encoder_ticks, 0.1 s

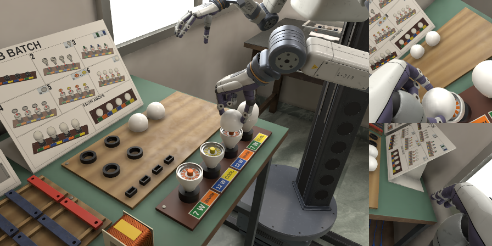R joints 10 30 -32 133 15 -67 22, 464 -83 988, 30 16 -94, 83 44 34, 96, tips 15 -12 123, 21 106 124, 4 106 125, -13 107 122, -28 104 102. L joints -29 49 31 121 75 -70 -30, 373 400 953, 1 0 -100, -82 57 -1, 28, tips 15 -16 124, 16 -75 125, 7 -45 63, -11 -43 56, -22 -42 51. Torso joints 782. Base. Camera 489 1061 1358, 0 -84 -55, -100 -1 1
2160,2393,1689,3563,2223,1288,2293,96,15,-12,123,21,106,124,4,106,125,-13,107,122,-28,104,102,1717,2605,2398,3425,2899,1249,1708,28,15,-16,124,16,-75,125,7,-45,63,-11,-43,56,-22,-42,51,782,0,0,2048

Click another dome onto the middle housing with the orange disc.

2160,2393,1689,3563,2223,1288,2293,96,15,-12,123,21,106,124,4,106,125,-13,107,122,-28,104,102,1714,2592,2379,3420,2882,1266,1699,13,16,-33,121,16,-58,122,7,-45,63,-11,-43,56,-21,-42,51,782,0,0,2048
